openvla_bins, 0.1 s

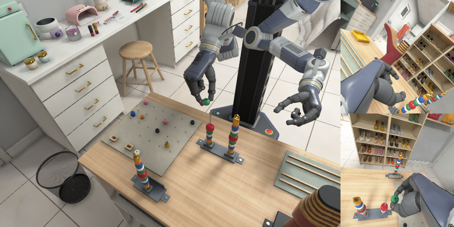R 106 -42 647, 27 87 42, -86 42 -30, 8, tips 15 30 124, 16 61 126, 7 44 65, -10 42 57, -21 41 52. L 331 7 624, -91 41 -4, -32 -65 68, 21, tips 16 -21 125, 15 -72 125, 7 -44 74, -10 -40 66, -22 -39 60. Base. Camera 652, -9 -70 -71

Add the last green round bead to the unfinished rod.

132 133 125 128 128 128 0 128 128 128 128 128 128 128 128 128 128 128 128 128 128 128 128 128 128 128 128 128 57 128 128 128 128 128 128 128 128 128 128 128 128 128 128 128 128 128 128
